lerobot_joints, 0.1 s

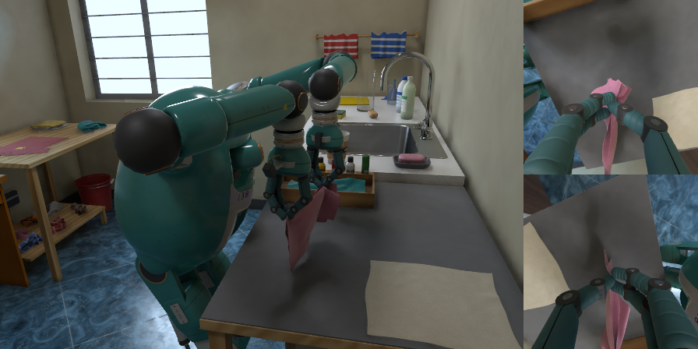R joints 102 92 -65 135 112 -90 -98, 328 -249 152, -1 1 -100, -97 24 1, 0, tips 0 -2 143, 12 9 144, -12 7 146. L joints 123 31 -77 99 -72 88 80, 372 -68 154, 1 1 -100, 97 -25 1, 0, tips 0 5 143, 12 -2 147, -12 -8 143. Torso joints 451. Base. Camera 516 -1001 524, -29 89 -35, 95 30 -4
{"right_j1.pos": 102.3, "right_j2.pos": 91.9, "right_j3.pos": -65.5, "right_j4.pos": 134.9, "right_j5.pos": 112.0, "right_j6.pos": -90.3, "right_j7.pos": -98.3, "right_grip.pos": 0, "right_thumb_x.pos": 0.0, "right_thumb_y.pos": -2.4, "right_thumb_z.pos": 142.9, "right_index_x.pos": 11.5, "right_index_y.pos": 8.7, "right_index_z.pos": 143.8, "right_middle_x.pos": -11.5, "right_middle_y.pos": 6.6, "right_middle_z.pos": 146.1, "left_j1.pos": 122.6, "left_j2.pos": 30.9, "left_j3.pos": -77.1, "left_j4.pos": 98.7, "left_j5.pos": -72.0, "left_j6.pos": 87.8, "left_j7.pos": 79.6, "left_grip.pos": 0, "left_thumb_x.pos": 0.0, "left_thumb_y.pos": 4.6, "left_thumb_z.pos": 143.4, "left_index_x.pos": 11.5, "left_index_y.pos": -1.9, "left_index_z.pos": 147.2, "left_middle_x.pos": -11.5, "left_middle_y.pos": -8.3, "left_middle_z.pos": 143.2, "t1.pos": 451.4, "forward.pos": 0.0, "left.pos": 0.0, "turn_left.pos": 0.0}

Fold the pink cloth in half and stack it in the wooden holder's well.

{"right_j1.pos": 103.8, "right_j2.pos": 87.7, "right_j3.pos": -65.2, "right_j4.pos": 136.1, "right_j5.pos": 112.4, "right_j6.pos": -90.3, "right_j7.pos": -88.2, "right_grip.pos": 0, "right_thumb_x.pos": 0.0, "right_thumb_y.pos": 12.1, "right_thumb_z.pos": 134.7, "right_index_x.pos": 11.5, "right_index_y.pos": 0.8, "right_index_z.pos": 140.6, "right_middle_x.pos": -11.5, "right_middle_y.pos": -8.9, "right_middle_z.pos": 138.3, "left_j1.pos": 121.2, "left_j2.pos": 34.3, "left_j3.pos": -76.6, "left_j4.pos": 100.7, "left_j5.pos": -72.5, "left_j6.pos": 88.5, "left_j7.pos": 73.7, "left_grip.pos": 0, "left_thumb_x.pos": 0.0, "left_thumb_y.pos": -11.2, "left_thumb_z.pos": 134.4, "left_index_x.pos": 11.5, "left_index_y.pos": 16.4, "left_index_z.pos": 137.5, "left_middle_x.pos": -11.5, "left_middle_y.pos": -2.5, "left_middle_z.pos": 141.0, "t1.pos": 451.4, "forward.pos": 0.0, "left.pos": 0.0, "turn_left.pos": 0.0}
